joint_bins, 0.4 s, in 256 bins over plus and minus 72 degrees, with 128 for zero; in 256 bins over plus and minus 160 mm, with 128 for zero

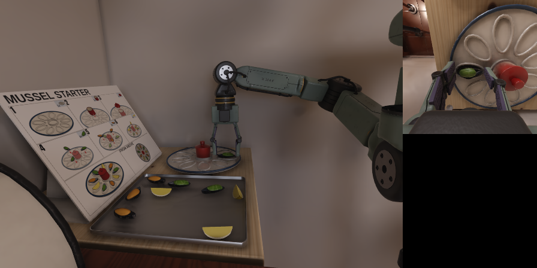R joints 94 104 -74 103 -69 101 103, 581 -291 40, 0 5 -100, 100 1 0, 62. Torso joints 582. Base. Camera 527 411 270, 18 -95 -24, -98 -18 -5

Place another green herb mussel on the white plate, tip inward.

123 133 132 134 134 129 95 89 127 128 128 128
